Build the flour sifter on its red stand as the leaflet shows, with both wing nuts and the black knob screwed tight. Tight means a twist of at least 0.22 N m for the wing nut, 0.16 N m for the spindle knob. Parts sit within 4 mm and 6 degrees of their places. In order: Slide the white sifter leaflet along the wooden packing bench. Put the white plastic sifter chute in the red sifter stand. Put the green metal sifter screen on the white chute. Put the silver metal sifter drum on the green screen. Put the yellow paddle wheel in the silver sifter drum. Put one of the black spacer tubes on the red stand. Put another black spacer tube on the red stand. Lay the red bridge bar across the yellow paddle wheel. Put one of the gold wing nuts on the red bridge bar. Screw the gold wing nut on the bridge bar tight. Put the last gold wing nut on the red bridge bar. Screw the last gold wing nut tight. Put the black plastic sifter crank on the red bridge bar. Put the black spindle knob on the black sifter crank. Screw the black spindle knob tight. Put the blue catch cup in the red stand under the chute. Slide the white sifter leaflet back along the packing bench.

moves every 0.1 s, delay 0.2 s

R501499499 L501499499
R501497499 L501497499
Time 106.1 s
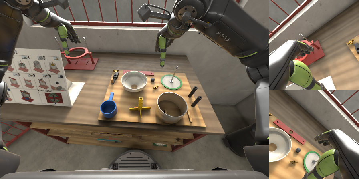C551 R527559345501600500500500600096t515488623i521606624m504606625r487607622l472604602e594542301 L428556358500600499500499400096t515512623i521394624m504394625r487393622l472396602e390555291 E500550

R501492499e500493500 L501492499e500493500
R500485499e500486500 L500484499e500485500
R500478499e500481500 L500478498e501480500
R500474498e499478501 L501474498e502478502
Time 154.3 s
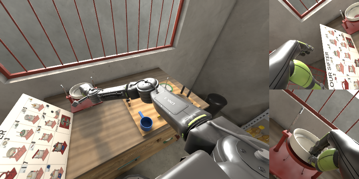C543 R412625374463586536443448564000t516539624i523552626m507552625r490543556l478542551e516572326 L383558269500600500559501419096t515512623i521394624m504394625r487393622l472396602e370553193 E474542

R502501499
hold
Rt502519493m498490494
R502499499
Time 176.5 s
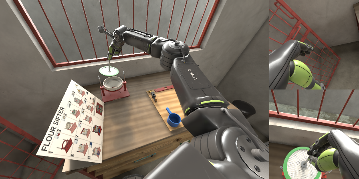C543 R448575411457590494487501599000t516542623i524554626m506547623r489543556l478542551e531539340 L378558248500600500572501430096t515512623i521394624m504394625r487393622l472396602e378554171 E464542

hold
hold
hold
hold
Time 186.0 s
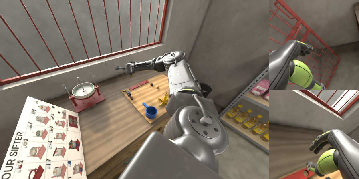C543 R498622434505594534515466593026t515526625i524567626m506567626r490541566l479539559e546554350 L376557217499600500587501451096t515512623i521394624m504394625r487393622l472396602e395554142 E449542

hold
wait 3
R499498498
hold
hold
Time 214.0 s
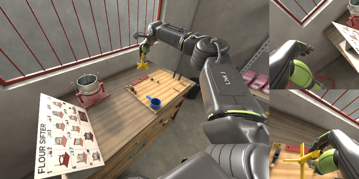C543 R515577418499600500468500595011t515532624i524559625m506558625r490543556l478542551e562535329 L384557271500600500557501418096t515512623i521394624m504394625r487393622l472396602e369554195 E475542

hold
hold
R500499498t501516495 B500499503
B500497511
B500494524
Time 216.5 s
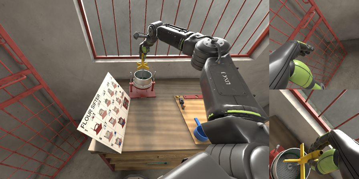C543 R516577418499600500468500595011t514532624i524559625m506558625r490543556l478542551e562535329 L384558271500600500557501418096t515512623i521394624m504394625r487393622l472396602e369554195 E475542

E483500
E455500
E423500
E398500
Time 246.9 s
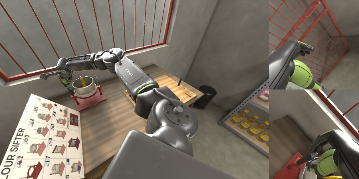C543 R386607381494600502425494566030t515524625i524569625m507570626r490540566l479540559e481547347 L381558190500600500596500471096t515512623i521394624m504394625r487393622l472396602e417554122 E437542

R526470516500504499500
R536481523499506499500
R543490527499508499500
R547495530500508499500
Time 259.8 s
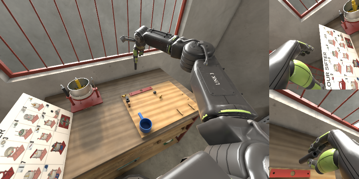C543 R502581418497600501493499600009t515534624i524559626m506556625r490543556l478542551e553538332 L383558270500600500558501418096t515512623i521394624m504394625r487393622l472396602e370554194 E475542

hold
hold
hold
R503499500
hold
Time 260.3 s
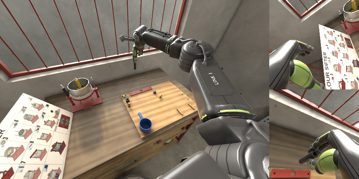C543 R502581418497600501492499600009t515534624i524559626m506556625r490543556l478542551e552538332 L383558270500600500558501418096t515512623i521394624m504394625r487393622l472396602e369554194 E475542

hold
hold
B500501504
B500502516
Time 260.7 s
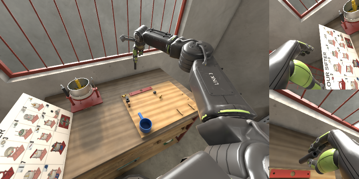C543 R502581418497600501492499600009t515534624i524559626m506556625r490543556l478542551e552538332 L383558270500600500558501418096t515512623i521394624m504394625r487393622l472396602e369554194 E475542

B501505532
B501507548
B501509559
B501510567
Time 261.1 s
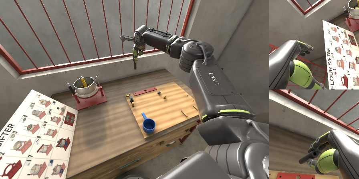C543 R502582418496600501492499600009t515534624i524559626m506556625r490543556l478542551e552538331 L383558270499600500558501418096t515512623i521394624m504394625r487393622l472396602e368554194 E475542

B501511568
B501510565
B501509558
B501507546
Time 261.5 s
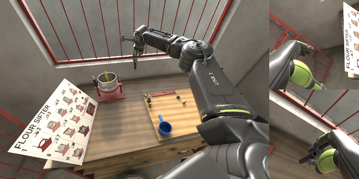C543 R502581418497600501492499600009t515534624i524559626m506556625r490543556l478542551e553538332 L383558270500600501558501418096t515512623i521394624m504394625r487393622l472396602e370554194 E475542

B501505531
B500502514
hold
hold
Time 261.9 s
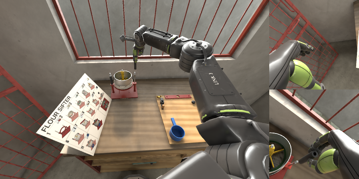C543 R503581418497600501492499600009t515534624i524559626m506556625r490543556l478542551e554538332 L384558270500600501558501418096t515512623i521394624m504394625r487393622l472396602e370554195 E475542

hold
hold
hold
R500503498502500501500
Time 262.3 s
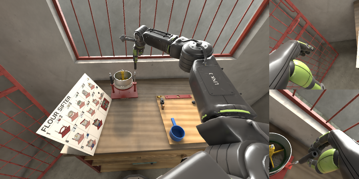C543 R502581418497600501492499600009t515534624i524559626m506556625r490543556l478542551e552538332 L383558270500600500558501418096t515512623i521394624m504394625r487393622l472396602e369554194 E475542

R500509497504499502500
R501513497
R502513498
R501508499500500501500
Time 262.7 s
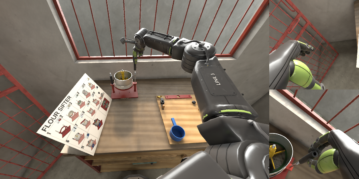C543 R502585418495600504492495600009t515534624i524559626m506556625r490543556l478542551e556539332 L383558270500600500558501418096t515512623i521394624m504394625r487393622l472396602e369554194 E475542

hold
hold
R501499498
Rt501508498i498492497
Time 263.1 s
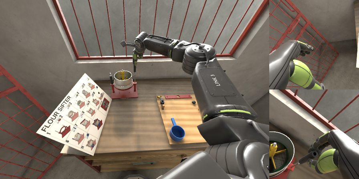C543 R502587418494600504492495600009t515534624i524559626m506556625r490543556l478542551e556540332 L383558270500600500558500418096t515512623i521394624m504394625r487393622l472396602e369554194 E475542

R502499499
R503500500
R503501500
hold
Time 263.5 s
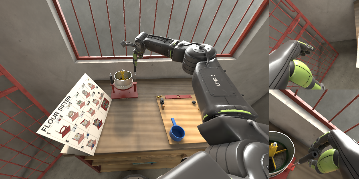C543 R502587418494600504492495600009t514534624i523559626m506556625r490543556l478542551e556540332 L383558270500600500558501418096t515512623i521394624m504394625r487393622l472396602e369554194 E475542

R501500499
R501501498
R501502498
R501503499
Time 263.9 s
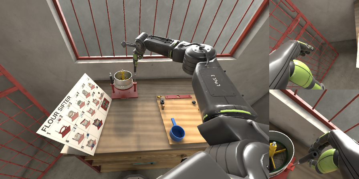C543 R502588418494600504492495600009t514534624i523559626m506556625r490543556l478542551e557541332 L383558270500600500558501418096t515512623i521394624m504394625r487393622l472396602e369554194 E475542

R501503499
R501503499
R501502499
hold
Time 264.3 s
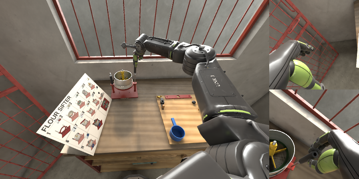C543 R502590418494600504492495600009t514534624i523559626m506556625r490543556l478542551e557541332 L383558270500600500558501418096t515512623i521394624m504394625r487393622l472396602e369554194 E475542

hold
hold
R501502499
R501507499
R501517499
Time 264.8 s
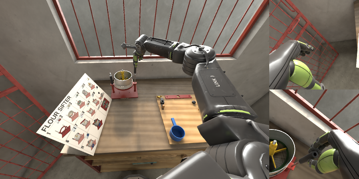C543 R502590418494600504492495600009t514534624i523559626m506556625r490543556l478542551e557542332 L383558270500600500558501418096t515512623i521394624m504394625r487393622l472396602e369554194 E475542

R501525499
R501530498
R501530499e497510501
R501530499
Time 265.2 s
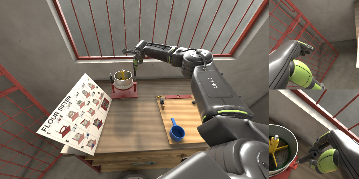C543 R502601418494600504492495600009t514534624i523559626m506556625r490543556l478542551e557547333 L383558270500600500558501418096t515512623i521394624m504394625r487393622l472396602e369554194 E475542

R500529498
R501522498
R501514499
R501507499
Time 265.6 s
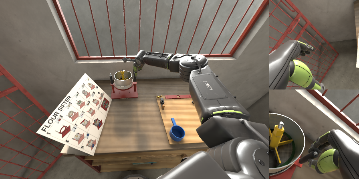C543 R502613418495600504492495600009t514534624i524560626m506556625r490543556l478542551e556551333 L383558270500600500558500418096t515512623i521394624m504394625r487393622l472396602e369554194 E475542

R501503499t502506499i499494498m500499500
R501501499t501502499i500498499m500499500
Rt500499500i500501500m500501500
Rt500497500i500503500m500504500
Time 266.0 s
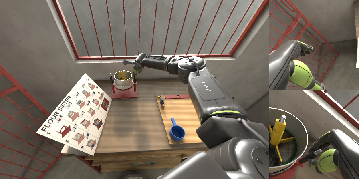C543 R502615418494600504492495600009t514534624i524560626m506556625r490543556l478542551e556552333 L383558270500600501558501418096t515512623i521394624m504394625r487393622l472396602e369554194 E475542

Rt500495500i499505500m500506500
Rt501492500i500508500m500511500r500500503l501498502
Rt501495500i500505500m500508500r500499504l501498505
Rr500498507l500499504
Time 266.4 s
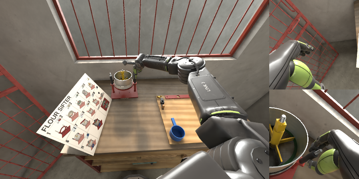C543 R502616418495600504492495600021t514529624i523565626m506563625r490543556l478541551e555553333 L383558270500600500558501418096t515512623i521394624m504394625r487393622l472396602e369554194 E475542

Rm500501500r500499504l500499503
Rr499501503l500500502
Rr500500502
Rr500500502l500500502
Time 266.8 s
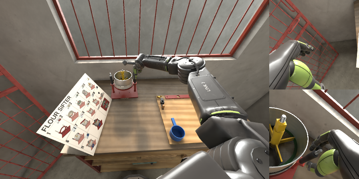C543 R502616418495600504492495600027t515526624i524568626m506568625r490542563l478539557e555553333 L383558270500600500558501418096t515512623i521394624m504394625r487393622l472396602e369554194 E475542

Rl501499502
R501497499r500499501l500500502
R501487499r500499501l501500502
R501474499r500499501
R501460498
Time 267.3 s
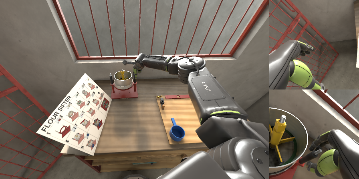C543 R502614418495600504492495600027t515526624i524568626m506568625r490541565l478539559e556552333 L383558270500600500558500418096t515512623i521394624m504394625r487393622l472396602e369554194 E475542

R501455498
R501468499
Re497493499
hold
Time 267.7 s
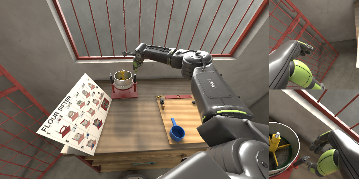C543 R502598418494600505492495600027t515526624i524568626m506568625r490540566l479539560e557546333 L383558270500600501558501418096t515512623i521394624m504394625r487393622l472396602e369554194 E475542

hold
hold
Rt500496501i499505501m500496498
Rt500485502i498518502m499484486
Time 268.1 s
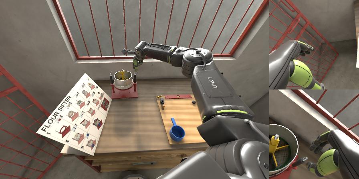C543 R502598418494600504492495600027t515526624i524568626m506568625r490540566l479539560e557544332 L383558270500600500558500418096t515512623i521394624m504394625r487393622l472396602e369554194 E475542

Rt500472501i496530500m499477469
Rt500468498i495530497m500482457
Rt501476497i494520496m501493466
Rm501498484
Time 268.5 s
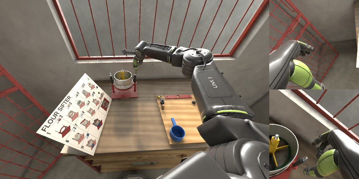C543 R502598418494600504492495600049t514505626i521592627m505547601r490540566l479539560e557544333 L383558270500600501558501418096t515512623i521394624m504394625r487393622l472396602e369554194 E475542

Rm501500495
Ri499500500m500500498
R502499498t500505501i499494501m500501498
R511499497t500515501i500488502
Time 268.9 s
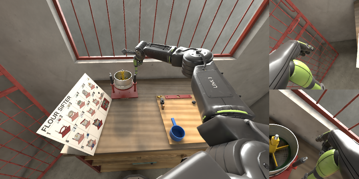C543 R502598418494600504492495600072t515488623i516606624m506543576r490540566l479539560e557544332 L383558270500600500558501418096t515512623i521394624m504394625r487393622l472396602e369554194 E475542

R523500495500499499500t500516499i500487501
R534505494t500513496i500487494
R541512493499498499500t500510489i500488488
R545522492t500511486i500489486
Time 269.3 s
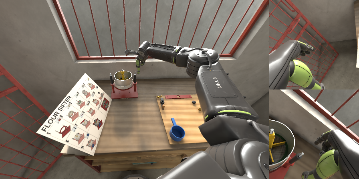C543 R509599417495600504491495599050t516503623i515592625m506544574r490540566l479539560e562544332 L383558270500600500558500418096t515512623i521394624m504394625r487393622l472396602e370554194 E475542

R546530491499498499500t500506497i500497499m500500499r500500499l500500499
R545533491499498499500t499500498i500499496m500499500r500500501e529512490
R543532492499498499500t500500497i500500499m500499500e525509489
R542531492499498499500t500503494i500497497m500500499r500500499l500500499
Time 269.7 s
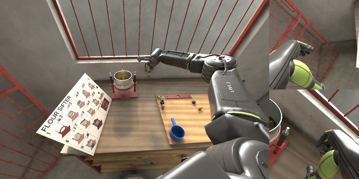C543 R530611413497600503488497599033t515514615i515581615m506544574r490540565l479539559e579549327 L383558270500600500558501418096t515512623i521394624m504394625r487393622l472396602e369554194 E475542

R542531492499498499500t500501495i500499495m500501500r499500500l500500501
R541530492499498499500t500499501i500499499l500500501
R542531492t500502501i501496498m500500498r500501498l500500499
R544533492499499499500t500501498i500500498m500500501r501500500l501500500
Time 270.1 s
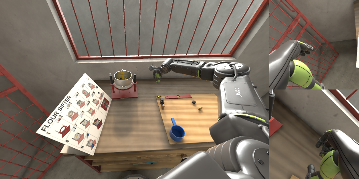C543 R545623410498600502485498599030t515516608i516578609m506544574r490540566l479539559e587553323 L383557270500600500558501418096t515512623i521394624m504394625r487393622l472396602e369554194 E475542

R543533492499498499500m500500501
R531525494l500500501
R518515496i500501500
R507506498
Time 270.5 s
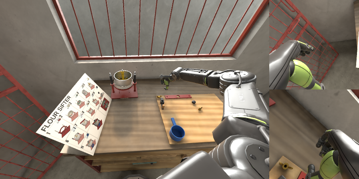C543 R564638407500600500483500598030t515516607i516578607m506544574r491540566l479539559e593559318 L383557270500600500558501418096t515512623i521394624m504394625r487393622l472396602e369554194 E475542

hold
hold
hold
hold
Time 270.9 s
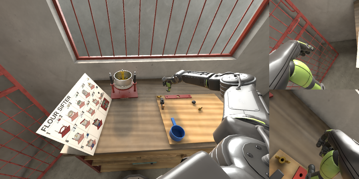C543 R567640407500600500482500598030t515516607i516578608m506544575r491540566l479539560e594561317 L383558270500600500558501418096t515512623i521394624m504394625r487393622l472396602e369554195 E475542

hold
R499498499
R498498498
hold
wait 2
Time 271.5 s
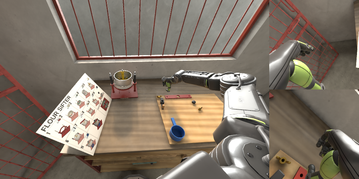C543 R566640406500600500482500598030t515516607i516578608m506544575r491540566l479539560e594561317 L383557270500600500558501418096t515512623i521394624m504394625r487393622l472396602e369554195 E475542

B499498495
B497492481
B495485465
B493482457
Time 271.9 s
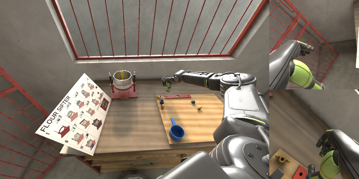C543 R566640406500600500482500598030t515516607i516578608m506544575r491540566l479539560e596561318 L383558270500600501558500418096t515512623i521394624m504394625r487393622l472396602e370554195 E475542

B494484462
B496490476
hold
hold
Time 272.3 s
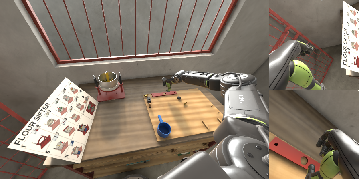C543 R566641406500600500483500598030t515516607i516578608m506544575r491540566l479539560e592561318 L383557270499600500558501418096t515512623i521394624m504394625r487393622l472396602e367554193 E475542

hold
R500499499
hold
hold
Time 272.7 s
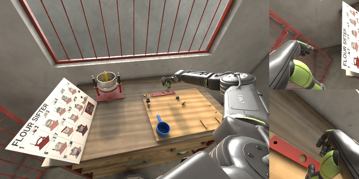C543 R566640407500600500482500598030t515516607i516578608m506544575r491540566l479539560e595560318 L383558270500600500558500419096t515512623i521394624m504394625r487393622l472396602e370554194 E475542

hold
hold
hold
R498508500
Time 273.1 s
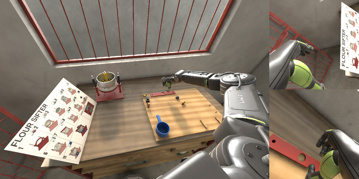C543 R566640406500600500483500598030t515516607i516578608m506544575r491540566l479539560e594561317 L383557270500600500558501418096t515512623i521394624m504394625r487393622l472396602e368554194 E475542

R498519501
R498524501
R498521501
R499512500
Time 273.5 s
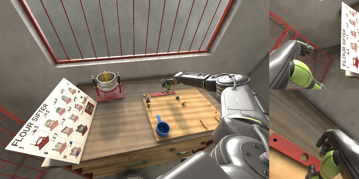C543 R565647407500600500482500598030t515516607i516578608m506544575r491540566l479539560e591564319 L383557270500600500558501418096t515512623i521394624m504394625r487393622l472396602e369554195 E475542

R500504499
R500499499
hold
hold
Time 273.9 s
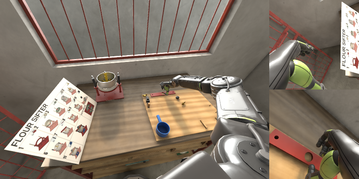C543 R565651407500600500482500598030t515516607i516578608m506544575r491540566l479539560e590566320 L383557270500600500558501418096t515512623i521394624m504394625r487393622l472396602e369554194 E475542

hold
R501502499
R503506500
R502511499
R501513499499499500500
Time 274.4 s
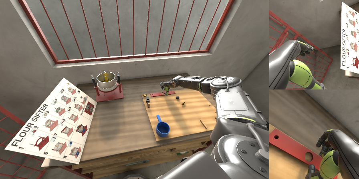C543 R566652408500600500482500598030t515516607i516578608m506544575r491540566l479539560e589567320 L383557270500600500558501418096t515512623i521394624m504394625r487393622l472396602e369554195 E475542

R501513499
R501510499500500500500
R500507499
R500503499
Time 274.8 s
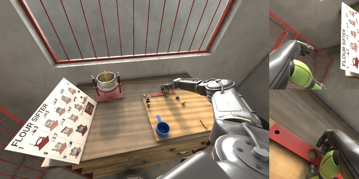C543 R566658407500600499482501598030t515516607i516578608m506544575r491540566l479539560e587571321 L383557270500600500558501418096t515512623i521394624m504394625r487393622l472396602e369554194 E475542

hold
Rt501499500
R500501499
Rt501505500i500495500
hold
Ri500499500
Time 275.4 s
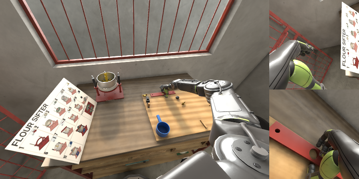C543 R566659408500600500482500598030t515516607i516578608m506544575r491540566l479539560e586572321 L383558270500600500558501418096t515512623i521394624m504394625r487393622l472396602e369554195 E475542

Rt501503500i500501500
R500501497t500499500i500498500
Rt501501500i501495499m500500498r499500499l500500499
Rt501502499i501493498m500500497r500500497l501500497
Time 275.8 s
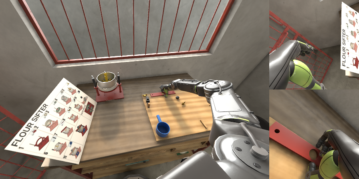C543 R566659408500600500482500598025t516521606i516577608m506544575r491540566l479539560e586572321 L383558270500600500558500418096t515512623i521394624m504394625r487393622l472396602e369554195 E475542

Rt501503499i501493498m500500497r500500497
Rt500504499i501492498m500500497r500500497l501501497
Ri501492498m500500497r500500497l501500497
Rt500503500i501492498m500500497r500500497l500500498
